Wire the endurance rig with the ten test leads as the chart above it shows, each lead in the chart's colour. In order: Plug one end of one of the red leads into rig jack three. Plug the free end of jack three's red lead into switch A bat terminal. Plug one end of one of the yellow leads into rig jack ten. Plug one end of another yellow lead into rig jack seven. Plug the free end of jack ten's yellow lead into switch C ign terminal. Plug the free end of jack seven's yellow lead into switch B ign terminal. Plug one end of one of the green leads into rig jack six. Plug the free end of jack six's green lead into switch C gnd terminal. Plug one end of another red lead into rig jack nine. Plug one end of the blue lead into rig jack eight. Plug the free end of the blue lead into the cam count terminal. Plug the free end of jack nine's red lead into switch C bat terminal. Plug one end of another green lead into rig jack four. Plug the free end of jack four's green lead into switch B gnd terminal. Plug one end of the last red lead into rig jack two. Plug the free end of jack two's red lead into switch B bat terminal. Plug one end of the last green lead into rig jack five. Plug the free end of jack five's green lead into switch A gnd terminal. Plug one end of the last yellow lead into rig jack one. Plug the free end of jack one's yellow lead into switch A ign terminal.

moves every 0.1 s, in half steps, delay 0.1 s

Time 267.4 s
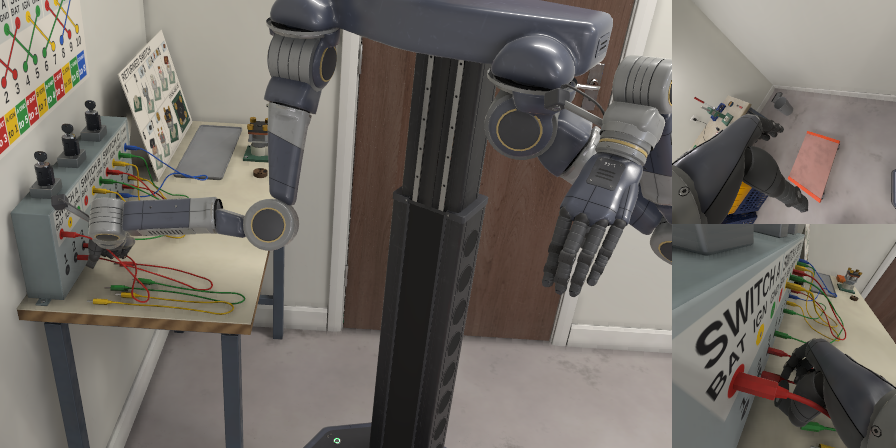C530 R384711565458590506514500599000t517537606i520552607m507544565r490541557l479541552e479662530 L582619442500600500558500582096t515512623i521394624m504394625r487393622l472396602e640629482

R485500500r499501499l500501499
R478500499t503517490m500501499
R473498496
R474500499r500502499
R475498497
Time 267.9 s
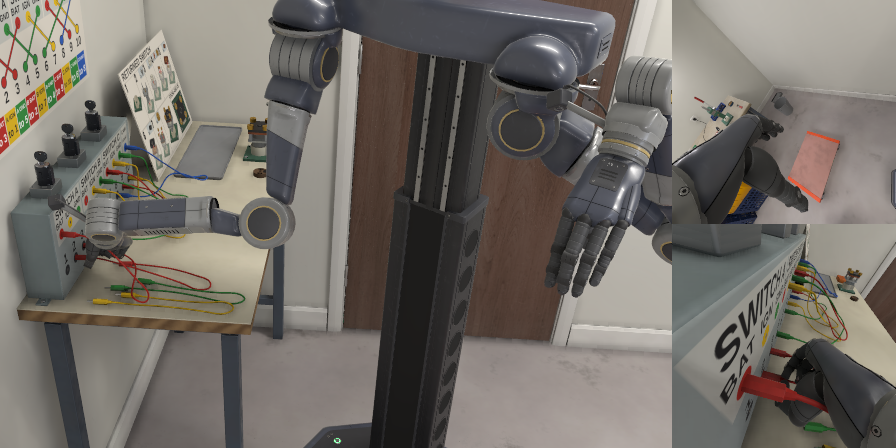C530 R382711565459591507515500599000t517538606i519552607m507545563r490542556l478542551e477661529 L582620442500600500558500582096t515512623i521394624m504394625r487393622l472396602e640629482

R475498497499498502500
hold
hold
R487498499t503516491i503485491
R498498499t502511494i502490494m500500502r500499502l500499501
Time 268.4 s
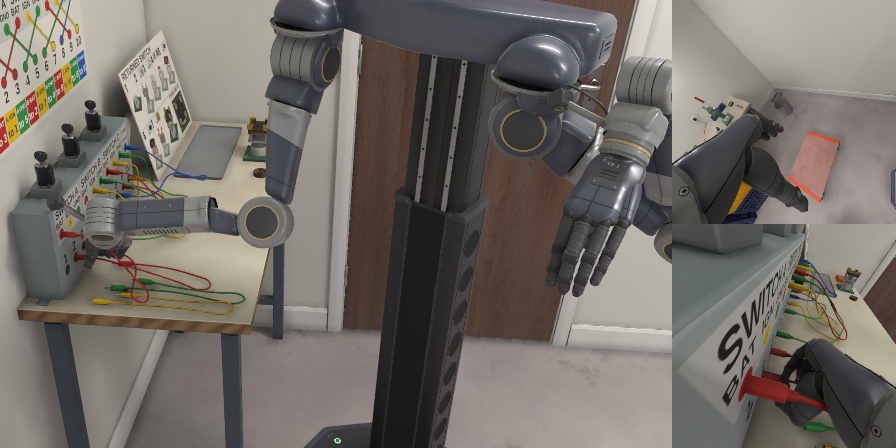C530 R382711565458591507515500599000t517538606i519552607m507545563r490543556l478542551e477661529 L582620442500600500558500582096t515512623i521394624m504394625r487393622l472396602e640629482

R500498500t501502499i500501499m500499507r500498506l501499503
R503498499t501495501i499508500m500498508r500499506l501497506
R509494500t501494502i499509501m499499509r500498507l501498507
R517490501t501494501i499508501r500499505
R523482502t500498500i499503501m500500502r500499503
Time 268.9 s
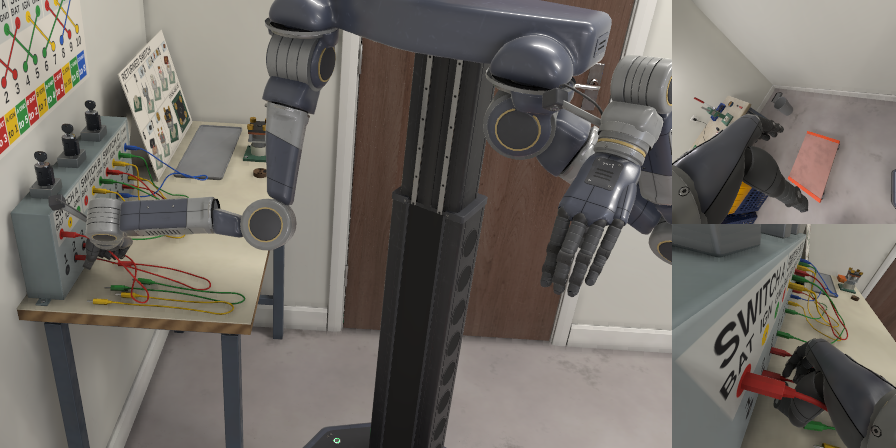C530 R383710565458590506514500599004t518533607i518561607m506543573r490541564l479539558e480662530 L581619442500600500558500582096t515512623i521394624m504394625r487393622l472396602e640629482

R523476502m500501501l500500501e521502498
R514484502i500499500r500500501
R504494500
hold
hold
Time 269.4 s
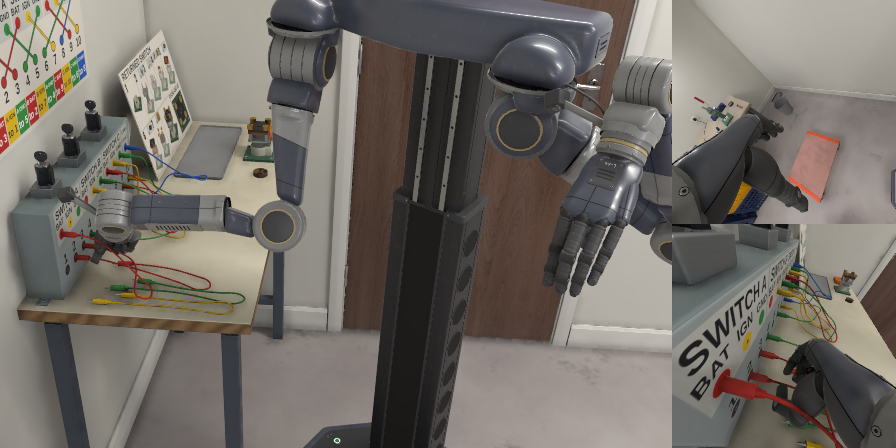C530 R387707565458591506514500599006t518532607i518562608m506544574r490540566l479539560e484662530 L582619442500600500558500582096t515512623i521394624m504394625r487393622l472396602e640629482

hold
hold
hold
R513480501t500504500i501495500
R523456502499498497500
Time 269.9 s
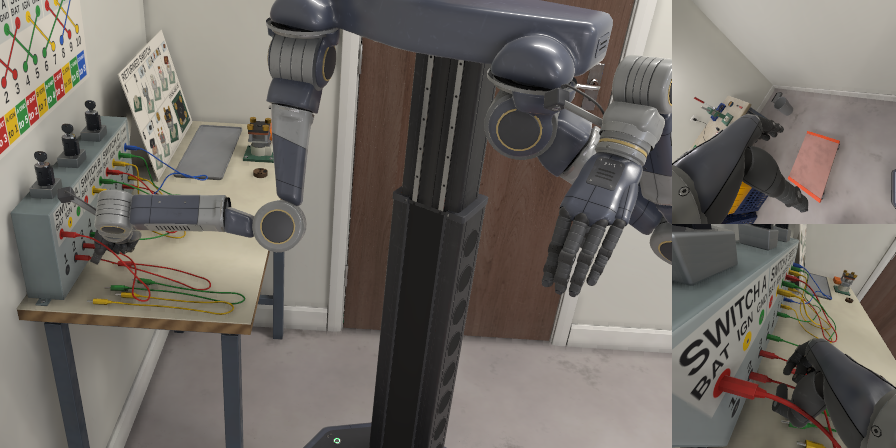C530 R388706565458591506514500599006t518532607i518562608m506544574r490540566l479539560e485663530 L582619442500600500558500582096t515512623i521394624m504394625r487393622l472396602e640629482

R522432506499494497500i500495500
R515426516499492497500t500502500i500495500
R522476534500492496500i500495500
R530536554500492496500t500502499i501494499
R532568559499492497500t500503500i501495499
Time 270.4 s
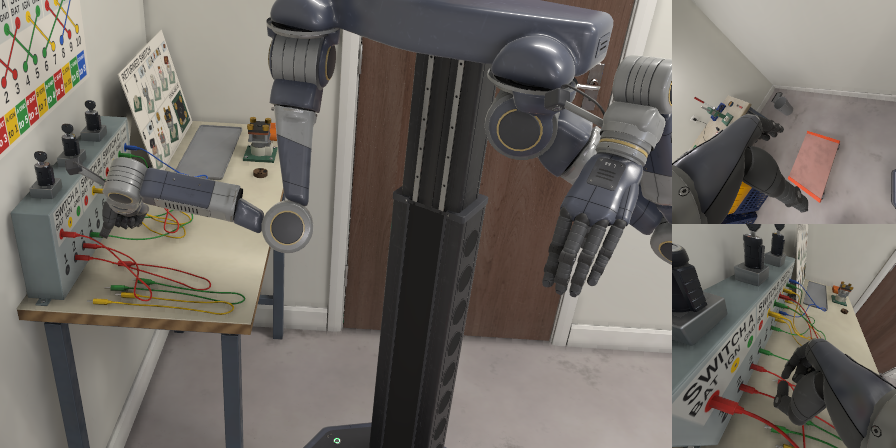C530 R394696569461592503508500600000t518537607i519554608m506544574r490540566l479539560e490666536 L582620442500600500558500582096t515512623i521394624m504394625r487393622l472396602e640629482

R528574555499492497500t500504500i500498500e541524583
R518570537500492496500t500504500e529514562
R511562520500492496500t500500499i500499499e516506536
R505544509500492496500t501502498i501497498m500500498r500500498l500500499e510502518
R501526503499492497500m500500497r500500497l500500498e506500507
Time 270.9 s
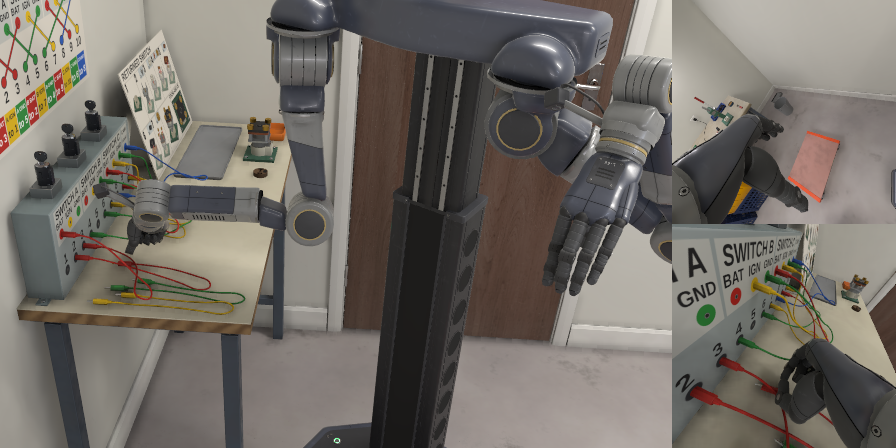C530 R399714579463593500500500600000t517539607i519552608m506544574r490540566l479539560e497669551 L582619442500600500558500582096t515512623i521394624m504394625r487393622l472396602e640629482

R502512501i500496498m500500497r500500497l501500497
R501504503t501508496i502492495m500500497r500500497l501501498
Rt502514492i503487491m500500497r500500497l501501498
Rt502517489i503485489m500500497r500500497l500500498
Rm500500497r500500497l500500498
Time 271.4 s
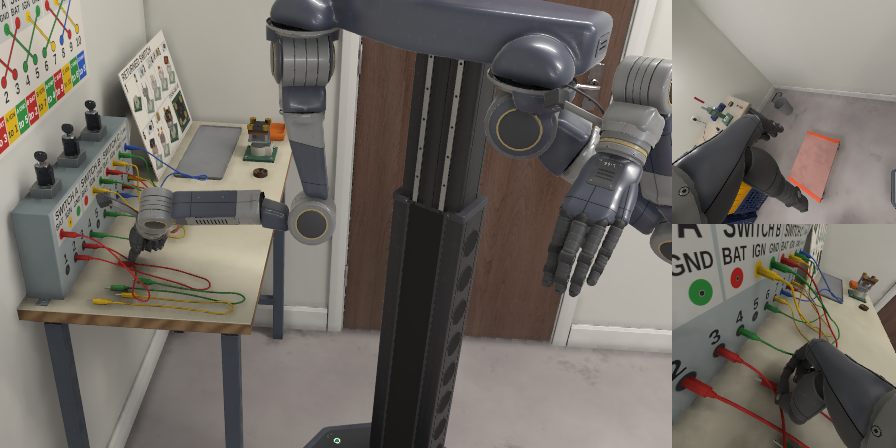C530 R399716579464593499498500600000t518540606i519550607m506544569r490540561l479540556e497669551 L582619442500600500558500582096t515512623i521394624m504394625r487393622l472396602e640629482

Ri503485489m500500497r500500497l500500498
Rt502517489i503485489m500500497r500501497l500501498
R501504498t502515490i503487490m500500499r500500499l500500499
R502514495t501506496i501497496m500500502r500500502l501500502
R502522495501500498500t500495499i499509499m500497505r500499506l501499506
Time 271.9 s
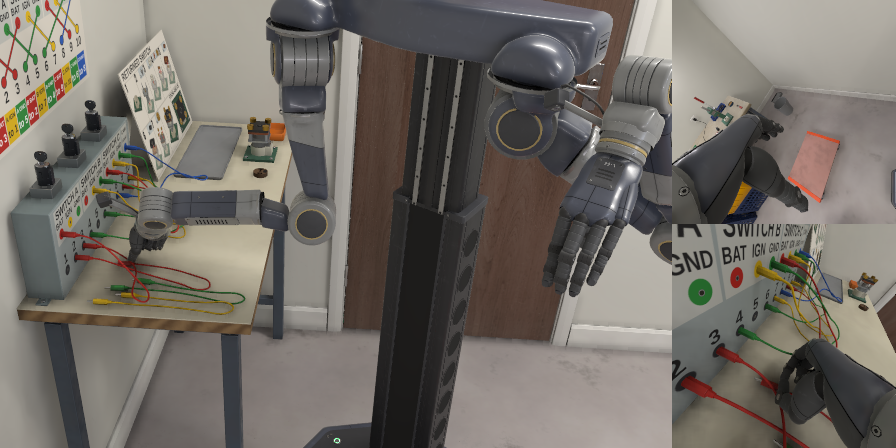C530 R400717579464593499498500600000t518540606i520550607m506544566r490540558l479540553e498669551 L582619442500600500558500582096t515512623i521394624m504394625r487393622l472396602e640629482

R501524498t500491502i498513501m500500507l500499505
R499522502m500501506
R499518502t500494501i499505501m500500502r500500502l500500502
R501512503m500500502
Rt499498500r500500502
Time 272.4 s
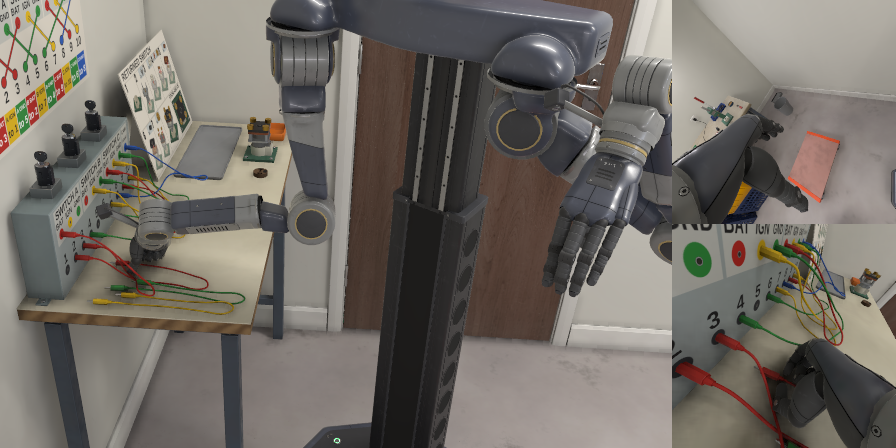C530 R400722578464593499498500600005t518532606i518562607m506543573r490540565l479539559e497669552 L582619442500600500558500582096t515512623i521394624m504394625r487393622l472396602e640629482

hold
R500508500
Rt498499501
Ri499501501
hold
R499504502i499501502
R497496501499500497500t497498502
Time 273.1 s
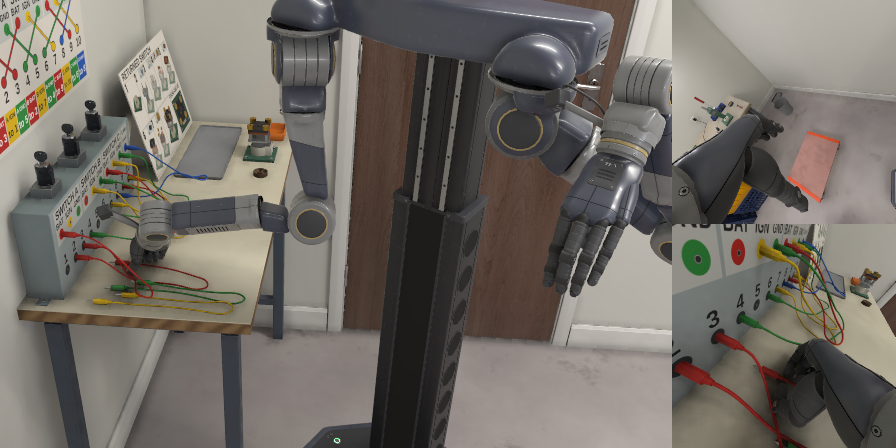C530 R400722578464593499498500600006t518532606i518562607m506543574r490540566l479539560e497669552 L582620442500600500558500582096t515512623i521394624m504394625r487393622l472396602e640629482

R495498502499502493500
R493504506501504489500t500499501e476502500
R493506506500502491500t501501500i500500499e476500495
R494510504500500496500t502501500e487500494
Re494500495
